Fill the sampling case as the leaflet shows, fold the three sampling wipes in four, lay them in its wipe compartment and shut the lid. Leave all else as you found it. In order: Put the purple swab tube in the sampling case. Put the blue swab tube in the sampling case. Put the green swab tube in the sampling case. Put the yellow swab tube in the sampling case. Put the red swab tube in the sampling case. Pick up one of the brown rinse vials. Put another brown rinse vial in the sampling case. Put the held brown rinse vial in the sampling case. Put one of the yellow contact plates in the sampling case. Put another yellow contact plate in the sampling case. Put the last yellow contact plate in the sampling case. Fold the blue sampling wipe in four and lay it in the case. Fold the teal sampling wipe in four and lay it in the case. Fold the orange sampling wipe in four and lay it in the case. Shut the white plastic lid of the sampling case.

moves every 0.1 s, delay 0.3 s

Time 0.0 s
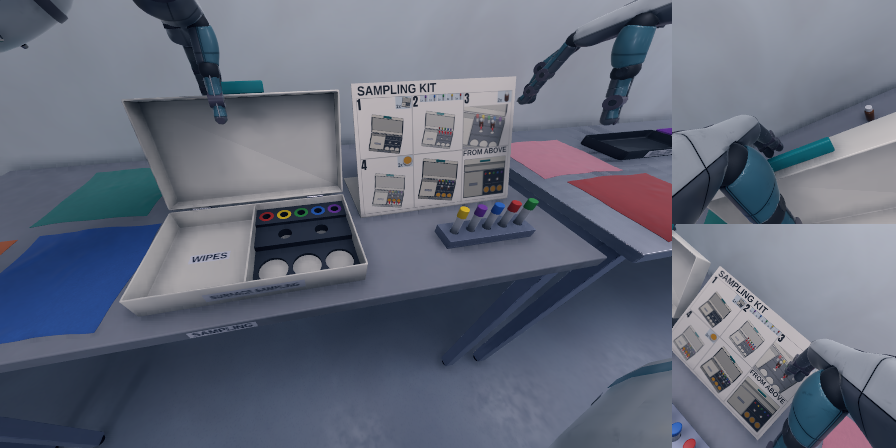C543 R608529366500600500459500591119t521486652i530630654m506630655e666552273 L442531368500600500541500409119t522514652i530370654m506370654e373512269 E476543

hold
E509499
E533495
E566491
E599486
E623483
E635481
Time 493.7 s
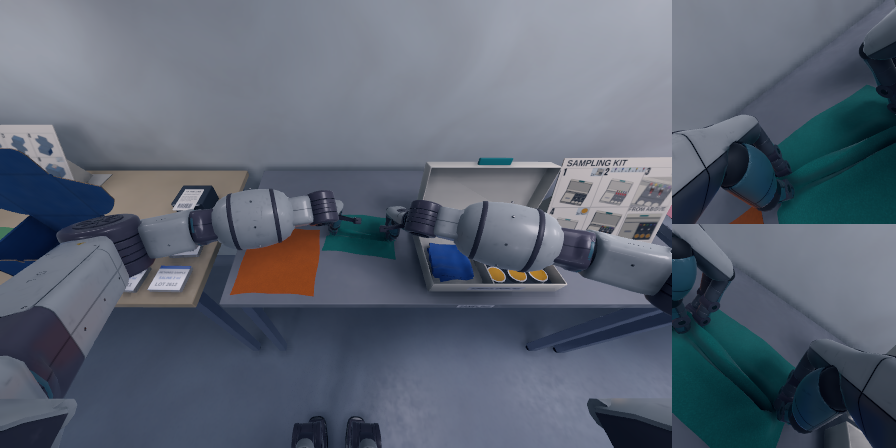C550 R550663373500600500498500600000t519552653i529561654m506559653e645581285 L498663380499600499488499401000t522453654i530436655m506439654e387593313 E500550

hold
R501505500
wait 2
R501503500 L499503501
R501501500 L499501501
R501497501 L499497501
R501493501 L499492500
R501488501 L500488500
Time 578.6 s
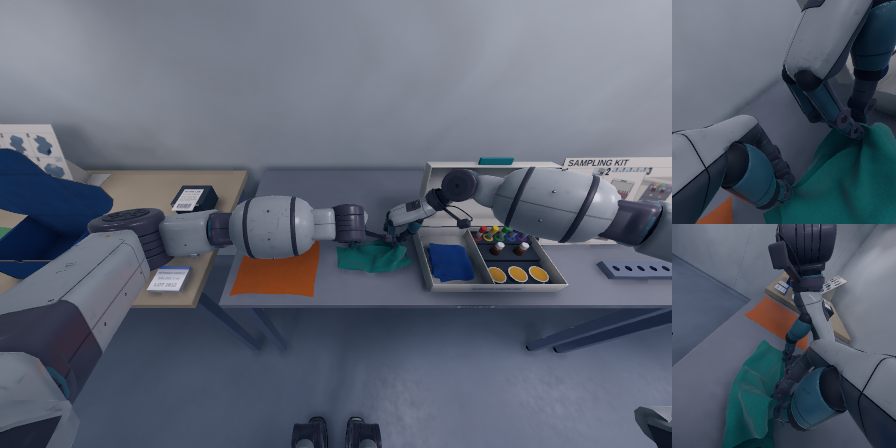C550 R550648358498600500401498514000t523551653i536565655m506560654e652564281 L516655361501600500483500401000t518452654i529439654m506439655e396593317 E500550

L500497499
hold
hold
hold
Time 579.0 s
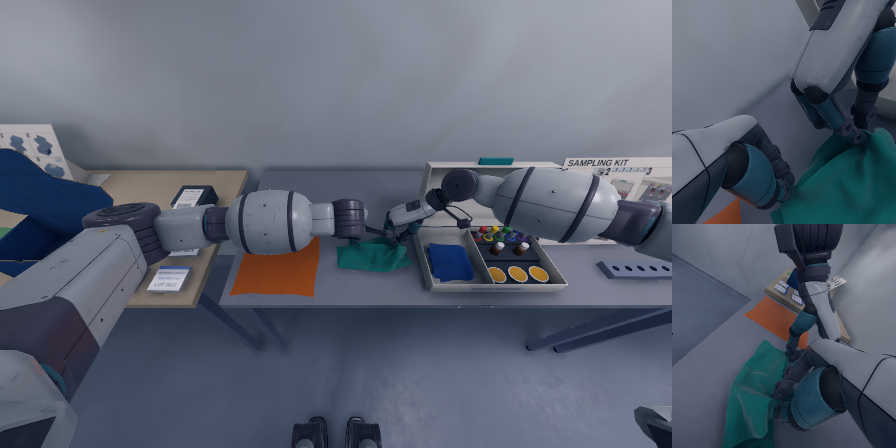C550 R550648358498600500401498514000t523551653i536565655m506560654e652564281 L516651360500600500483500401000t518452654i529439654m506439655e396591318 E500550

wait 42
R499497500 L498497500
R499493500500499500500 L497493500
R497486500 L494488500
R495480500500498499500 L490483499
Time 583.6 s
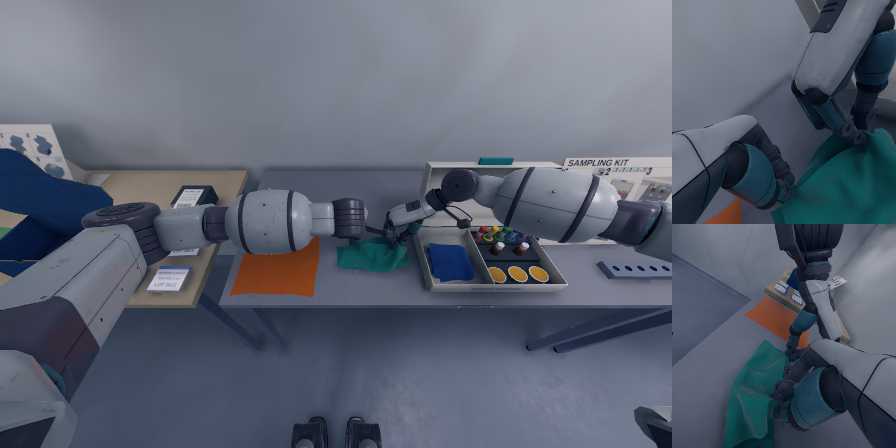C550 R550648358498600500401498514000t523551653i536565655m506560654e652564281 L516651360500600500483500401000t518452654i529439654m506439655e395590318 E500550

R493474500 L487477499500499500500e488486500
R492471500500498499500 L486473499e487484500
R494471501500498499500 L487473500500499500500e488485500
R494471504500498500500 L487473501e490485501
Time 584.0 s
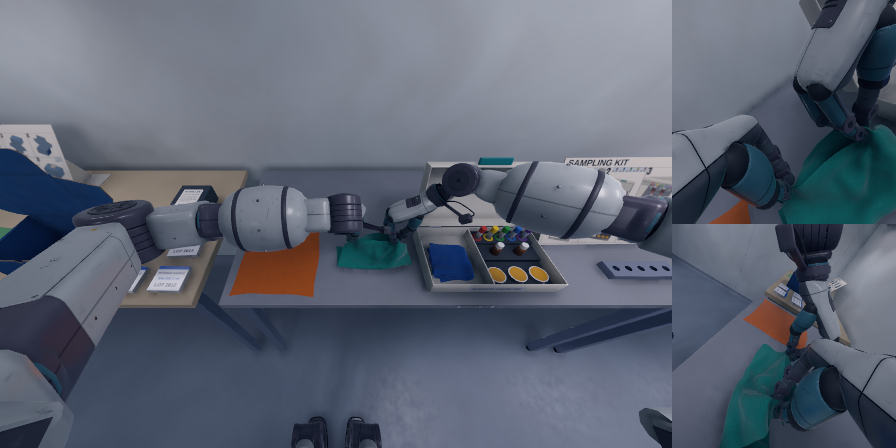C550 R548641358499600500401499512000t523551653i536565655m506560654e652561282 L512645360500600500483500401000t518452654i529439654m506439655e391586318 E500550

R495471506 L490472504500499501500e492484502
R496470508499499499500 L491471506e494483503
R497470510 L493471509e495483503
R497473511 L494472510499500500500e497484504
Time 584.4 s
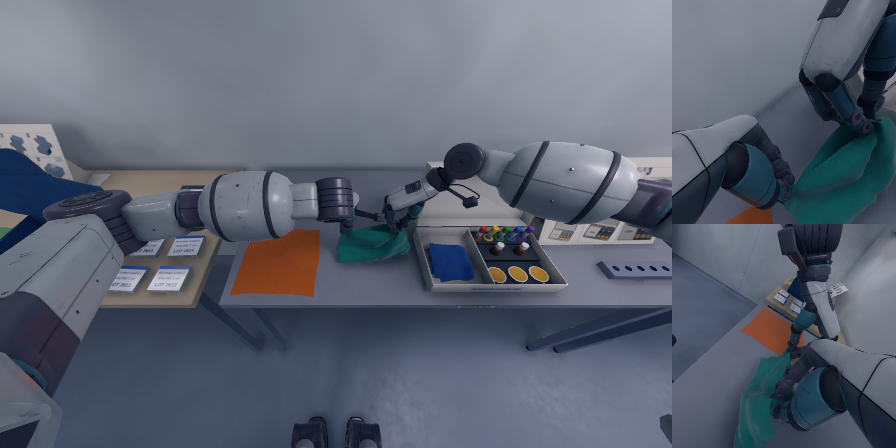C550 R545628359499600501400499509000t523551653i536565655m506561655e652557284 L507633360501600501485501401000t518452654i529439654m506439655e387580318 E500550

R498472513500500500500 L495471512e498484504
R499472513 L495472512e499484504
R499472513 L495472513e499483504
R499473513 L495473513e499484504
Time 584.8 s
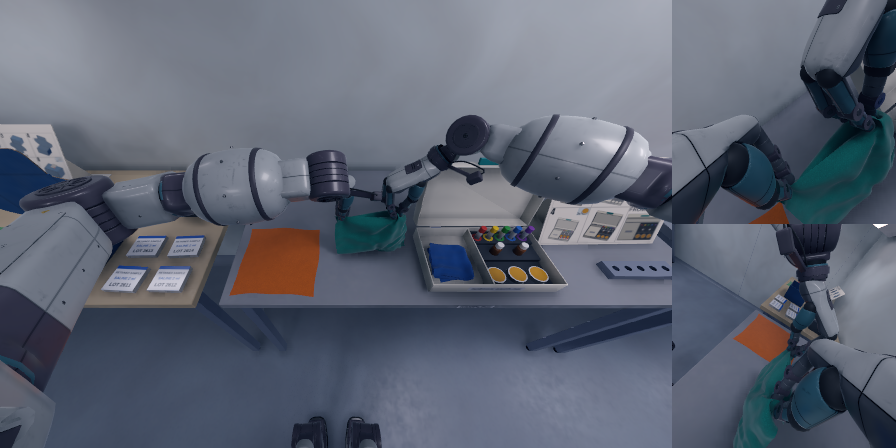C550 R543615363500600500400500508000t523551653i536565655m506561655e650553288 L504620364500600500485500401000t518452654i529439654m506439655e385573320 E500550

R500475512 L496475511
R500479510 L496480509
R500486507 L497486507
R501492505 L498492504
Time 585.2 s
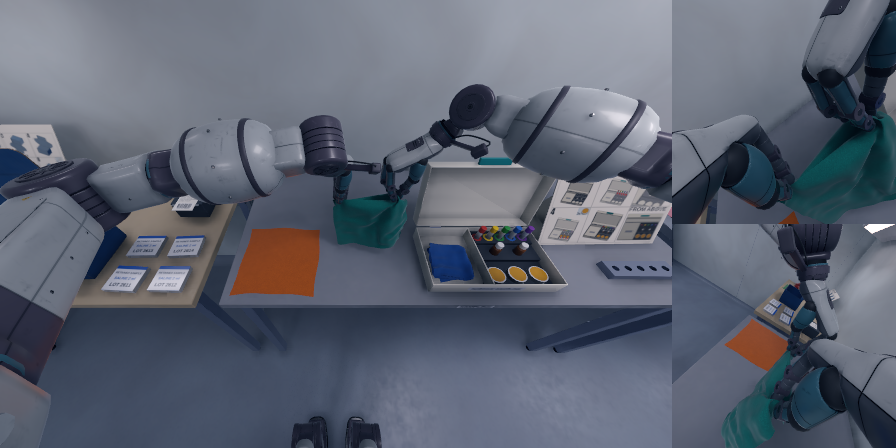C550 R542603369500600500400500509000t523551653i536565655m506561655e647549292 L503608369500600500485500401000t518452654i529439654m506439655e385566322 E500550

R502497502 L498496502
hold
hold
L499501501
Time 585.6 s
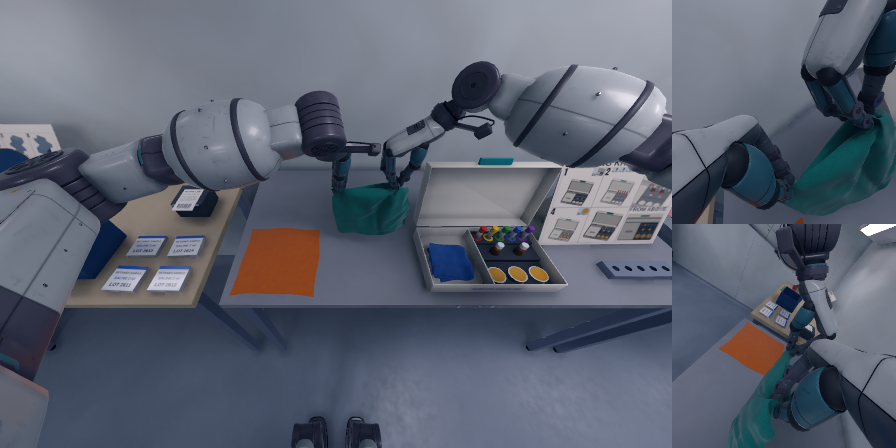C550 R542598371500600500400500509000t523551653i536565655m506561655e646548293 L502602371500600500485500401000t518452654i529439654m506439655e385564322 E500550

hold
hold
hold
hold
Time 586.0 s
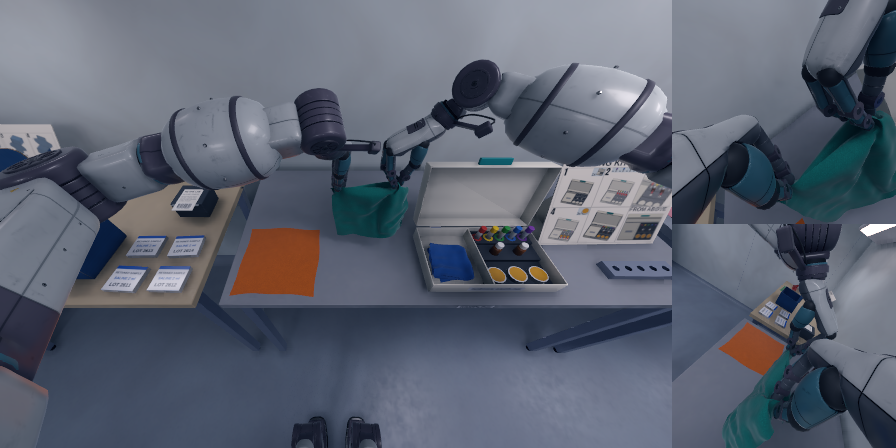C550 R542597371500600500400500509000t523551653i536565655m506561655e646548294 L502602372500600500485500401000t518452654i529439654m506439655e385564322 E500550

hold
hold
hold
hold
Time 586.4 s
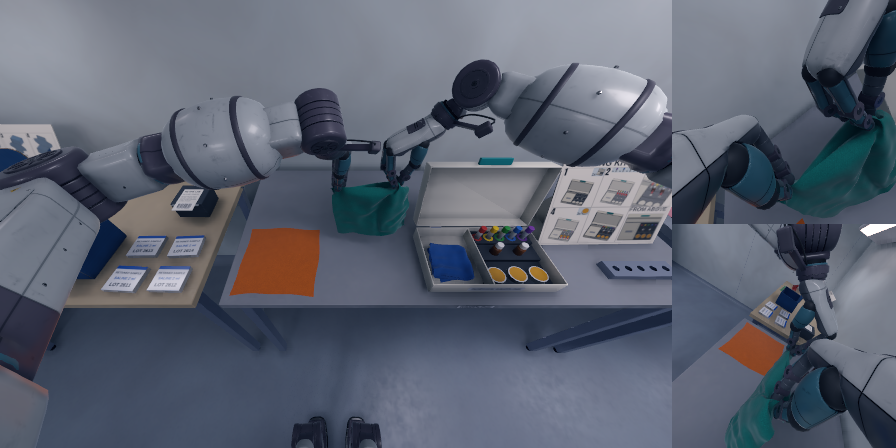C550 R542597371500600500400500509000t523551653i536565655m506561655e646548293 L502602372500600500485500401000t518452654i529439654m506439655e385564322 E500550

hold
hold
hold
hold
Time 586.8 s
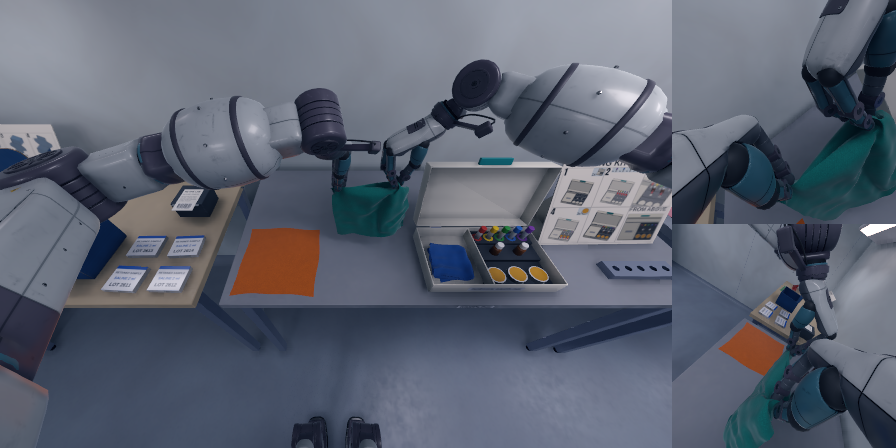C550 R542597371500600500400500509000t523551653i536565655m506561655e646548293 L502602372500600500485500401000t518452654i529439654m506439655e385564322 E500550

hold
hold
hold
hold
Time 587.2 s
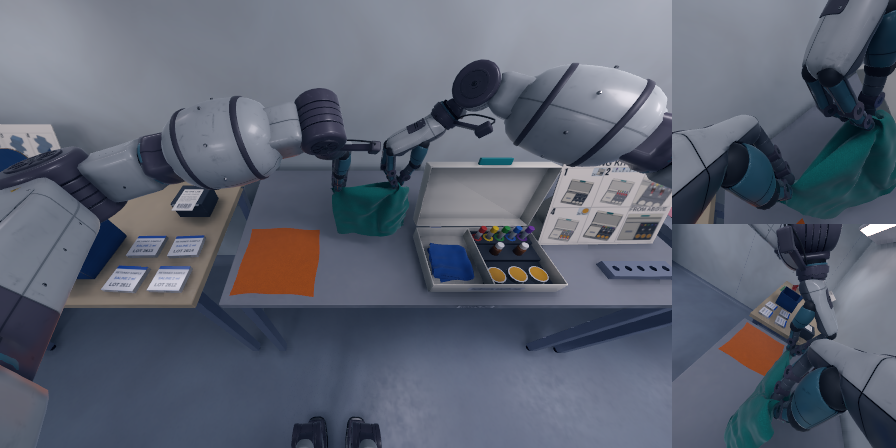C550 R542597371500600500400500509000t523551653i536565655m506561655e646548293 L502602372500600500485500401000t518452654i529439654m506439655e385564322 E500550

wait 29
R502503500 L499503499
R502506499 L499505498
R502510496 L499509496
R502514495e503501496 L499513494
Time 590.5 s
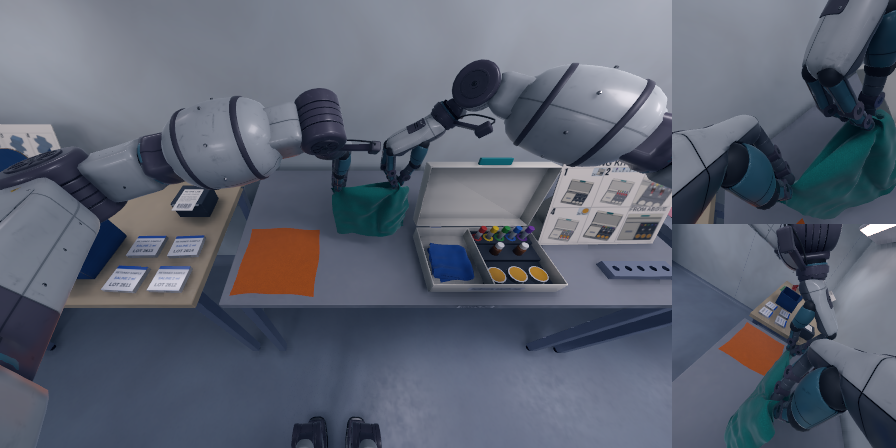C550 R542597371500600500400500509000t523551653i536565655m506561655e646548293 L502602372500600500485500401000t518452654i529439654m506439655e385564322 E500550

R502518493 L499516491500499501500
R502520491 L499518489
R502521489 L500519487e497508496
R502520488 L500518486e496507496
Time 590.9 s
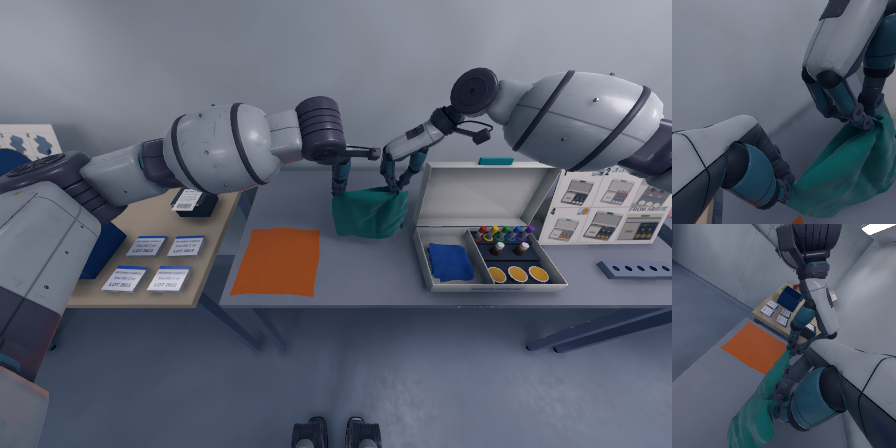C550 R542602370500600500400500509000t523551653i536565655m506561655e647549292 L502606369500600500485500401000t518452654i529439654m506439655e385567321 E500550

R502518486 L499517485e497508496
R502518484 L499518484
R502517484 L499516484
R501517484 L499516484
